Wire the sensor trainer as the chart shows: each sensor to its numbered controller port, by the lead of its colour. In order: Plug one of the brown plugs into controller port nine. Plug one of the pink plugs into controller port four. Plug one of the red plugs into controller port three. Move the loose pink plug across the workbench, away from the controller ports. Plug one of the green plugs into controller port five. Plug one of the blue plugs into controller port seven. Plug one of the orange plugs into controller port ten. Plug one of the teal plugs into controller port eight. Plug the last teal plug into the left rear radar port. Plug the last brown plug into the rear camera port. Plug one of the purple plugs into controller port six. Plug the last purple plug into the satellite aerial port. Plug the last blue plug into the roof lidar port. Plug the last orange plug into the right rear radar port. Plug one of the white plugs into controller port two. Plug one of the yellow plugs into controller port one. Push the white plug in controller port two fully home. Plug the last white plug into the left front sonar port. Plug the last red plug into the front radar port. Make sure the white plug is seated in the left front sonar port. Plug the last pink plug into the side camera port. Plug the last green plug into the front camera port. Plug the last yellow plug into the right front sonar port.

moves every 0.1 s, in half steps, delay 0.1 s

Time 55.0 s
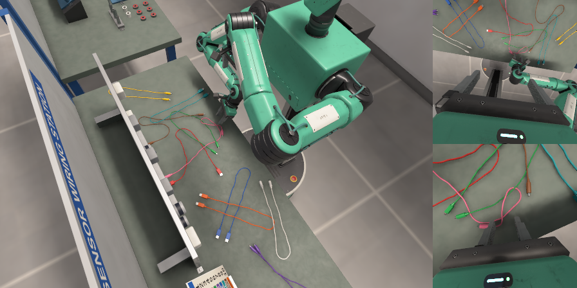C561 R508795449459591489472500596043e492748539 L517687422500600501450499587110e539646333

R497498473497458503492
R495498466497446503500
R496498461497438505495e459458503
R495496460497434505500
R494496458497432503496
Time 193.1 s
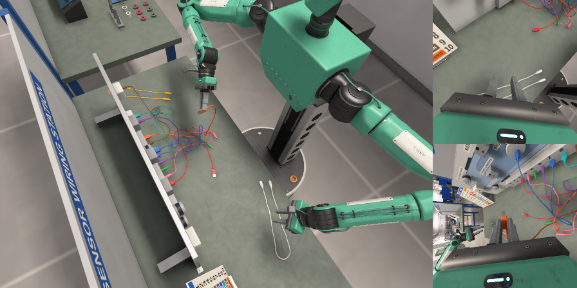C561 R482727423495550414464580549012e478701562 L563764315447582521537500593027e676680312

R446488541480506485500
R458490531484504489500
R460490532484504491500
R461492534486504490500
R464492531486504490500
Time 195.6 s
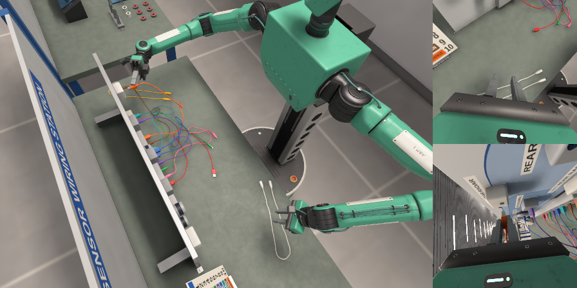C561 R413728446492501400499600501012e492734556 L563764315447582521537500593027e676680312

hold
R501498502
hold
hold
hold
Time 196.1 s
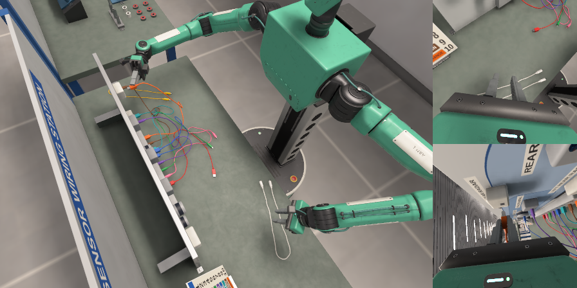C561 R413728446492501400499600501012e492733556 L563764315447582521537500593027e676680312

hold
hold
R503498501
hold
R503498501
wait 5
R503498501
R504496501
R504496499
R502496499
R502496499
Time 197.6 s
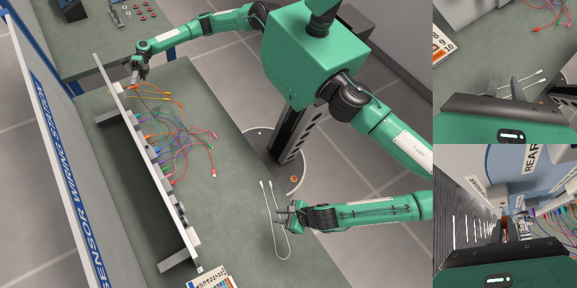C561 R413728446492501400499600501012e492733556 L563764315447582521537500593027e676680312

hold
hold
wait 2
R493500498
R485502494
R482502491
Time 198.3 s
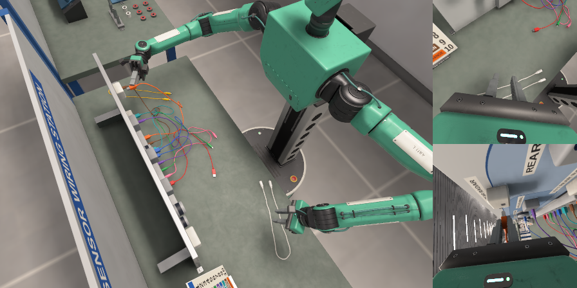C561 R412728445492501400499600501012e491734555 L563764315447582521537500593027e676680312

R482500489
R482500491499500498500
R487498494
hold
R497498497
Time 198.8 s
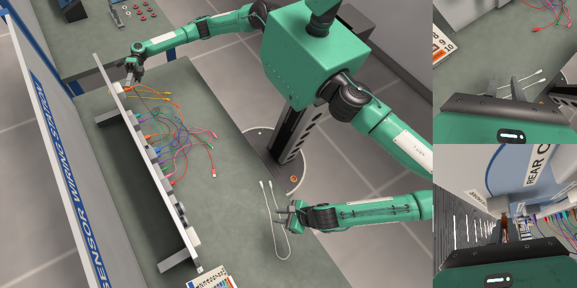C561 R408728443493501400500600501012e488735551 L563764315447582521537500593027e676680312

hold
hold
R492498494
R484498489
R481498487
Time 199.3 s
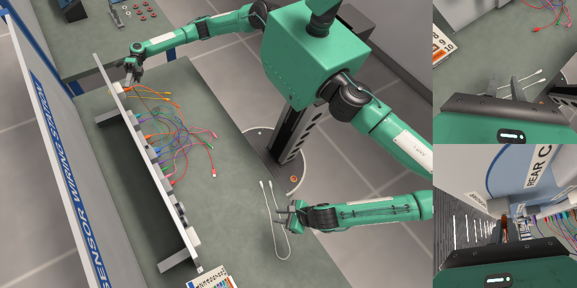C561 R407728442494501400500600501012e487735549 L563764315447582521537500593027e676680312

R481498487
hold
hold
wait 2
R494498496
R504498501
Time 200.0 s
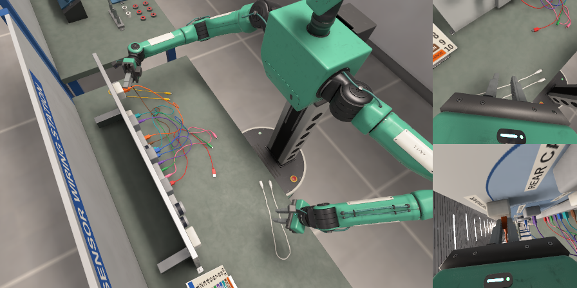C561 R406728442494501400500600501012e486735548 L563764315447582521537500593027e676680312

R504498501
hold
R504498499
hold
L503500503500502500500
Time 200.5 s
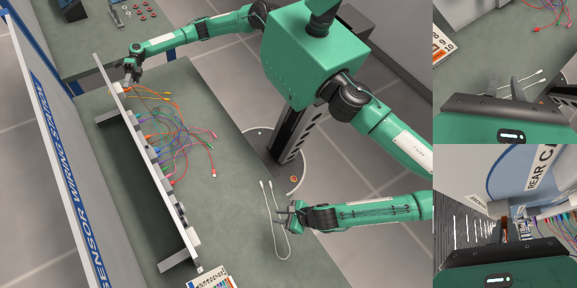C561 R406728442492501400500600501012e487735549 L563764315447582521537500593027e676680312

R502498499 L502506512500508500500
R502498499500500500516 L502516525500514500500
L501530546500528500500
L501544567500540500497
R501500508e497494505 L499556585500550500500
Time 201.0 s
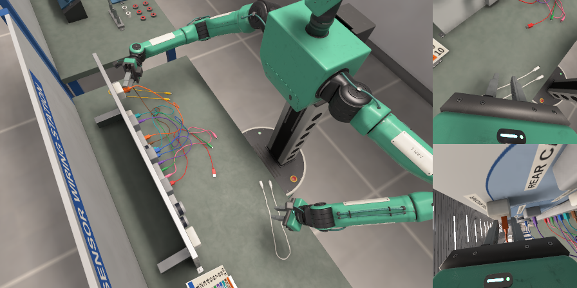C561 R406728442492501400500600501028e487735549 L563771325452582531555500583024e670680308

R503500520 L498564596500558500500
R508496537 L500566601500560500500
R516492549 L502566601500560500500
R533486561503498503500 L503558590500554500500
R551486563506494506500 L502548575498544501500e416540477
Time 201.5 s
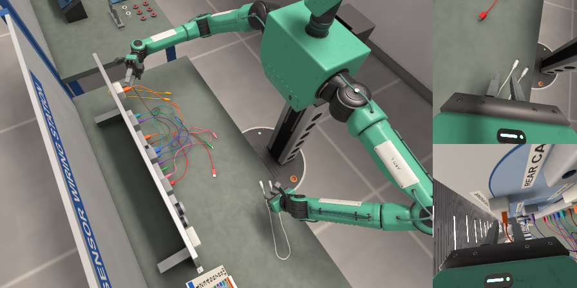C561 R410727452493502400499600502028e492732558 L562789351476582552591500542024e643685295

R565496561514488510500e537476555 L501534554498532501500
R574510557525482517500 L503520533500520500500
R573530554536474526500 L501508515
R570548552543468534500 L501502504500502500500
R568556553543464540500
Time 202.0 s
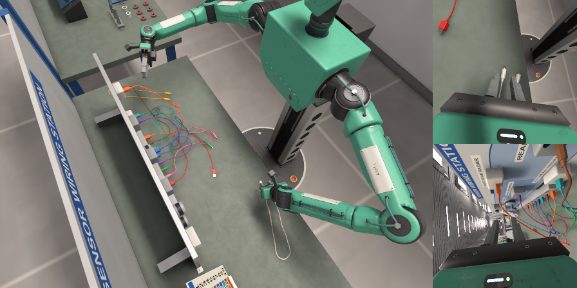C561 R426731466506524403481596523028e500719574 L563794359485582555597500526024e634691293

R568560553542464545500
R568562553542464549500e512416542
R568560553537466549500e513406540
R558550546529470543500e514424529
R548540537523474537500e524470521
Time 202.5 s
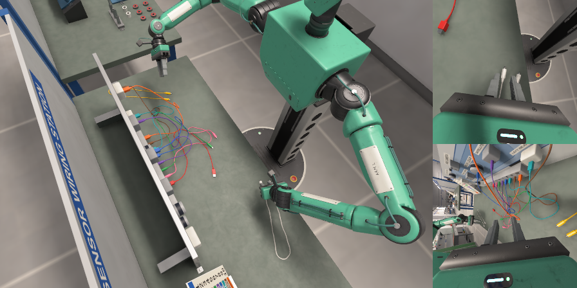C561 R444748480515562423435565540028e504697585 L562794359485582555597500526024e634691293

R544536532518478534500e542522518
R548540537518474540500e565560516 L501498502
R554546543521470550500e580560518
R549542539517470551500
R537530530513472546500
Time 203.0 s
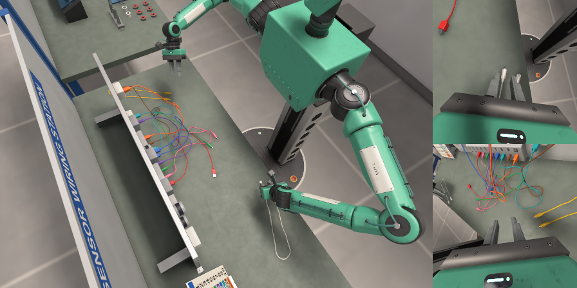C561 R458761490501580440406520526028e523709590 L562794359485582555597500526024e634691293

R522518516510480535500
R511508507506486523500
R503502503502492512500
hold
R502498499501500502500
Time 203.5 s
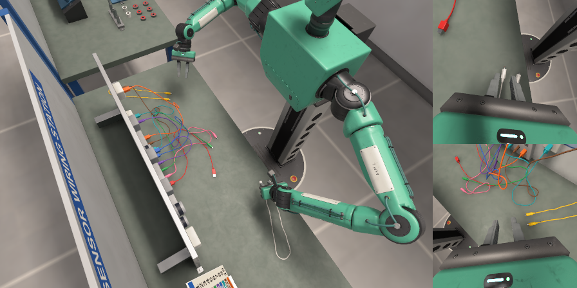C561 R461764493492582443401500515028e530712591 L562794359485582555597500526024e634691293

hold
hold
hold
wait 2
L503500497
hold
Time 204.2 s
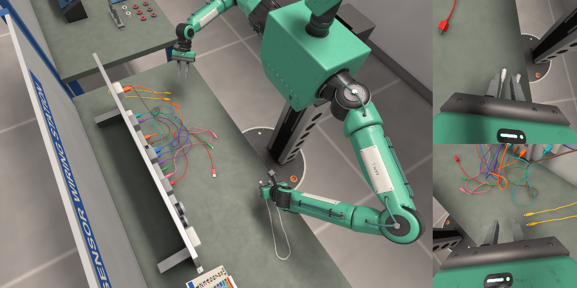C561 R461764492491582443401500515028e530712591 L563794359485582555597500526024e634691293

hold
L501498502
hold
L501502502
L499510504
L499518509500502500500
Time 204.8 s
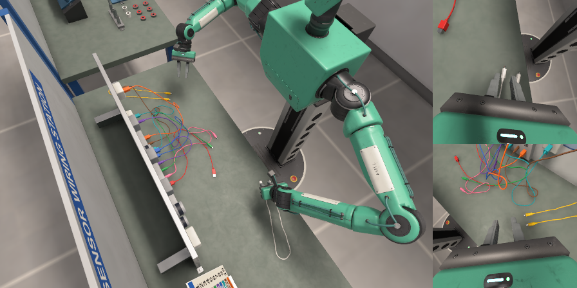C561 R461764492491582443401500515028e530712591 L562795359485582555597500526024e633691293

L497530516500504500500
L496538518
L498536513500502500500
L499530509
L500522506
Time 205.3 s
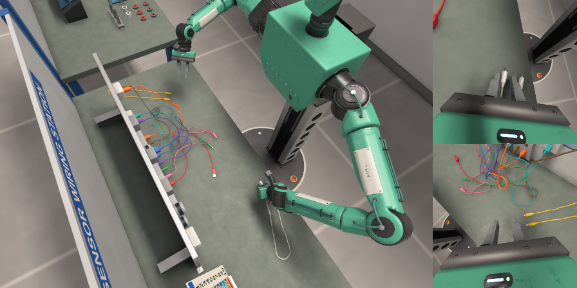C561 R461764492491582443401500515028e530712591 L561804363487582556597500524024e626697293

L501512504
L501504502
hold
L501500502500500500476
hold
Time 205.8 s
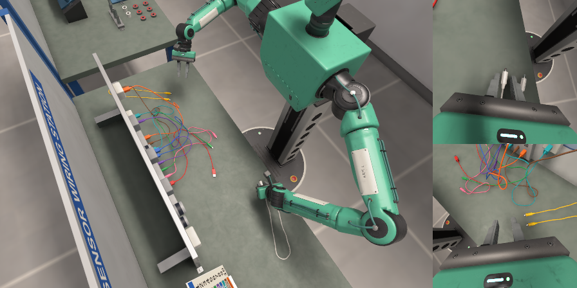C561 R461764492491582443401500515028e530712591 L561806363487582556597500524021e625698293

hold
hold
hold
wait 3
L502494499
L501484496
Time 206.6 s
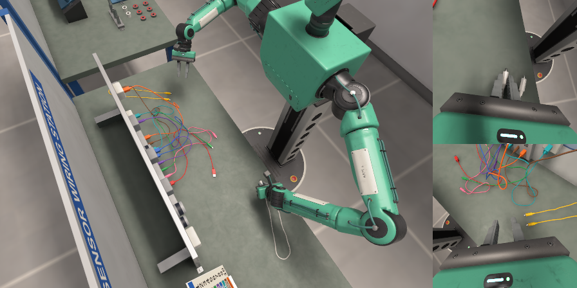C561 R461764492491582443401500515028e530712591 L561806363487582556597500524011e625698293

L496472493500496500500
L489464493500490500500
L470462493500478500500
L448464494500464500500e495488497
L428474499500452500500e484500497
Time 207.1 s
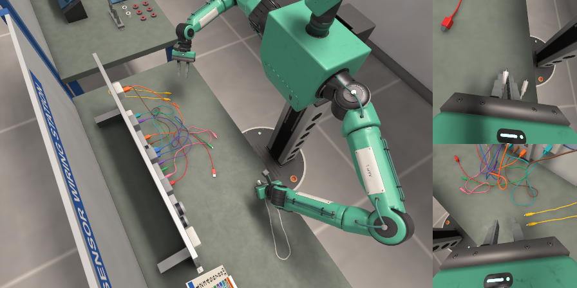C561 R461764492491582443401500515028e530712591 L552796361475582551590500544011e627694293

L414484501501444502500e484528503
L410488503503442501500e491552509
L410490503503440501500e493572517
L406490502500438500500
L399490500500434500500
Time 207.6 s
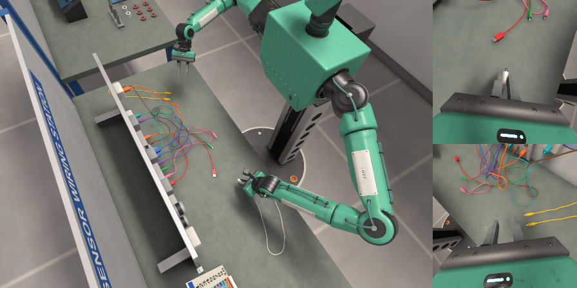C561 R461764492491582443401500515028e530712591 L526794362452582530552499585011e623708296

L392490500501430502500
L392490500499428503500
L394488499498428501500
L394490499500430500500e402582554
L396492499500432500500e392572561
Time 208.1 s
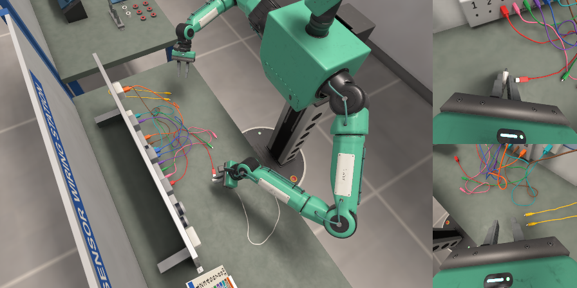C561 R461764492491582443401500515028e530712591 L499791362442582498495499600011e603732307

L398494498498436501500e390562568
L408500495498446501500e400546567
L418508487500458500500e416530558
L430514479500472500500e434516543
L441520475
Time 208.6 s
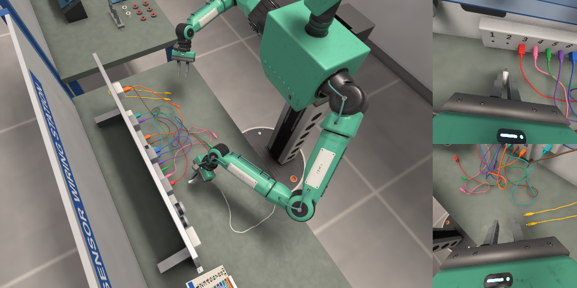C561 R461764493491582443401500515028e530712591 L474793359449582472452500588011e579742322

L456518477500496500500
L468512479
L478506484
L487502492
L494500496
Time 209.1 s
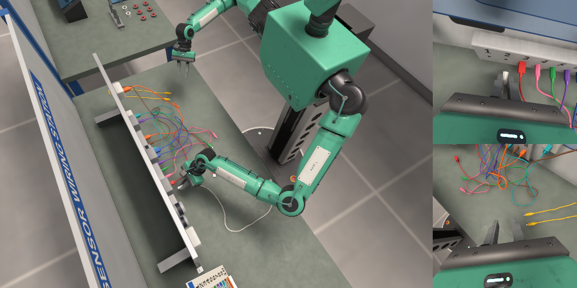C561 R461764493491582443401500515028e530712591 L465796355450582472450500587011e574742325

hold
hold
hold
hold
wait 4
L497498492
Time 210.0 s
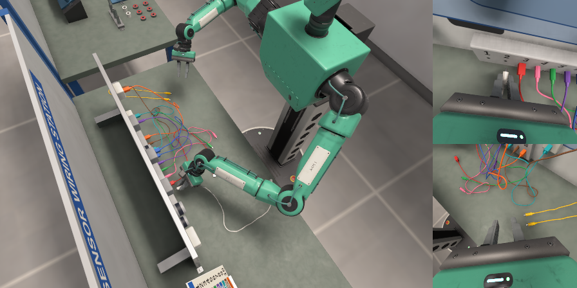C561 R461764493491582443401500515028e530712591 L465796354450582472450500587011e574742325

L491498486
L485498486
L485498486
L485498488
L489496491
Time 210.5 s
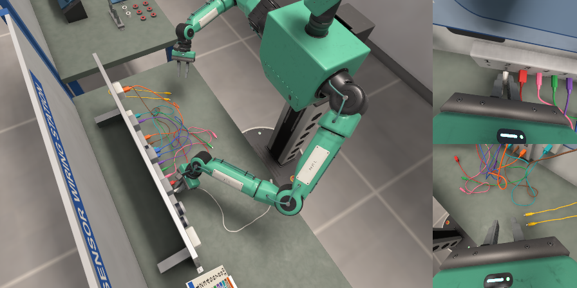C561 R461764493491582443401500515028e530712591 L461797351450582472450500587011e572741326

L492496494498500501500
hold
hold
L489496491
L484496489
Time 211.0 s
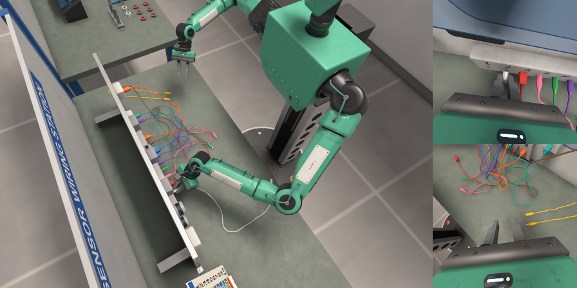C561 R461764493491582443401500515028e530712591 L461797351451582471450501587011e571741326

L478496486e485490501
L473496484
hold
hold
hold
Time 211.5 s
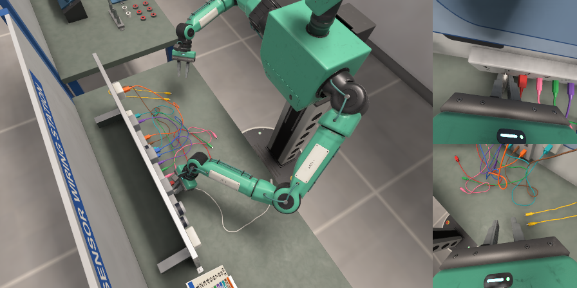C561 R461764493491582443401500515028e530712591 L459797350452583472450501587011e569740326

L494494496
L504494501
L505494503
L505494503
hold
hold
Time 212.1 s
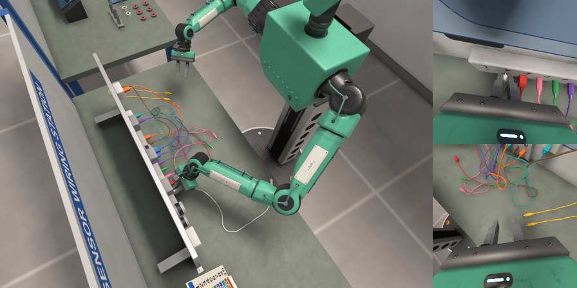C561 R460764492491582443401500515028e530712591 L459797350450582471450500587011e570741326

L503494501
L502494499501500502511
hold
hold
hold
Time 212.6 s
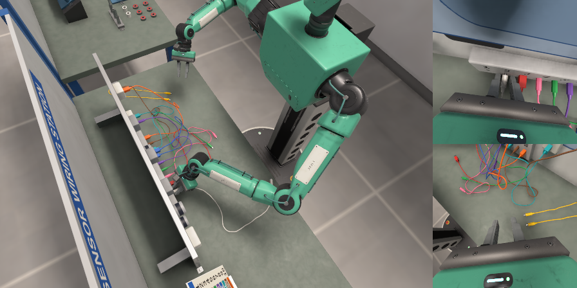C561 R461764493491582443401500515028e530712591 L459796350450582471450500587022e570740326

hold
L503500501
L503500501499500498500
L503498501
hold
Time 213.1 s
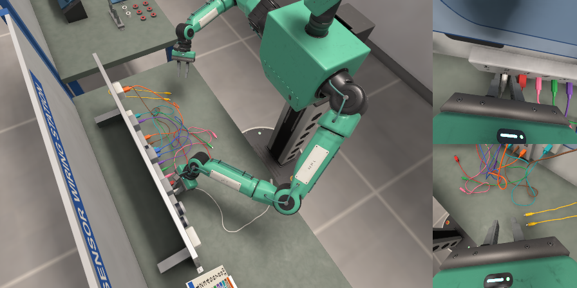C561 R461764493491582443401500515028e530712591 L459796350451582471450501587022e570740326

hold
L504498499501500502478
hold
hold
hold
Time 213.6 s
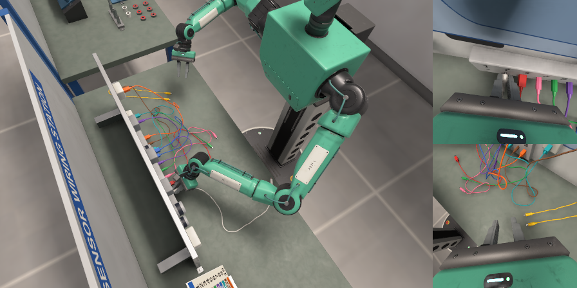C561 R461764493491582443401500515028e530712591 L459796350450582471450500587011e570741326

hold
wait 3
L497498497
L492498494
L487498492500500500500
L484498489
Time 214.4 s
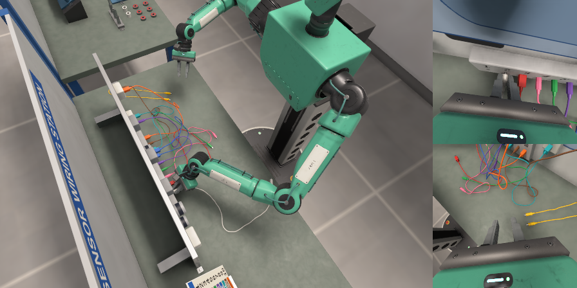C561 R461764493491582443401500515028e530712591 L459796350451583471450501587011e569740327

L484498489
hold
hold
L494498496
L504498501
L505498503
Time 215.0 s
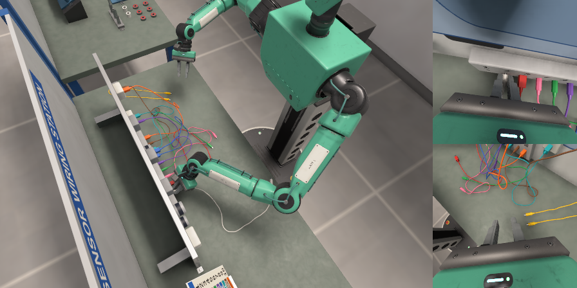C561 R461764493491582443401500515028e530712591 L459796350452583471450501587011e570741326

hold
hold
hold
R498504501500492500500 L503498501
R492512503500482500500 L503498501500502500513
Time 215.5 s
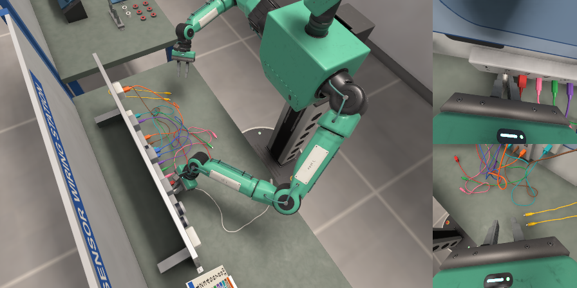C561 R461764493492582443401500514028e529712591 L459796350451582471450500587011e570741326

R480522504500466500500
R475530506500452500500 L503496501
R473530507500452500500e416456482 L504494499
R477526506500460500500e423460479 L506492500
R479522507500464500500e449506475 L509490503
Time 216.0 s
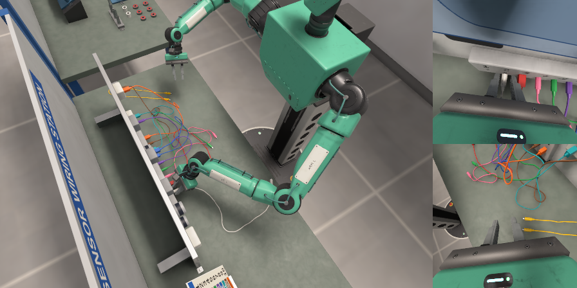C561 R454772494513582444402500478028e511703587 L459796350450582471451501587024e570740326

R480522509501460502497e475568464 L515488506
R477530508501452502500e480614441 L527478512
R472538505500444500500e470622422 L540472518
R465542503500438500500e449594411 L560466516500508500500
R461546504500432500500 L580460507500520500500
